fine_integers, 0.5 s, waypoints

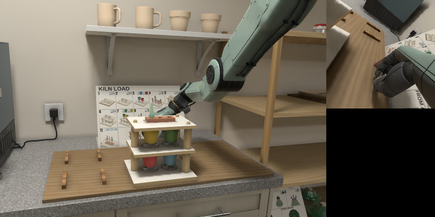R 698 -256 46, 7 5 -100, 73 68 8, 15, tips 20 39 148, 31 73 150, 8 73 150, -14 48 80. Base. Camera -67 548 426, 65 -73 -20, -74 -67 4
69770,-25596,4561,12414,28368,1116,1470,1979,3923,14824,3074,7307,15036,775,7298,14990,-1368,4848,7954,0,0,0

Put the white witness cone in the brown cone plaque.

69770,-25584,4600,12411,28353,1101,409,1979,4323,14924,3078,6452,14998,775,6699,14995,-1319,4833,7965,-2,0,-5
